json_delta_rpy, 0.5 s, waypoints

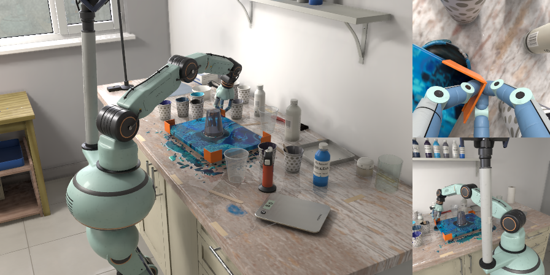R 607 370 972, -6 33 -94, 99 11 -2, 0, tips 0 -9 146, 6 4 146, -5 4 145. Base. Camera -389 -1566 1800, 39 83 -41, 90 -43 -2

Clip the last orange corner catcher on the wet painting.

{"arm": {"position": {"x": 0.0, "y": -0.2, "z": -2.1}, "rotation": {"roll": -0.1, "pitch": 0.0, "yaw": 0.0}, "thumb": {"thumb_x": 0.0, "thumb_y": 6.9, "thumb_z": -3.5}, "index": {"index_x": -6.5, "index_y": -5.2, "index_z": -4.7}, "middle": {"middle_x": 5.0, "middle_y": -4.6, "middle_z": -3.5}}, "base": {"forward": 0.0, "left": -0.1, "turn_left": 0.0}}
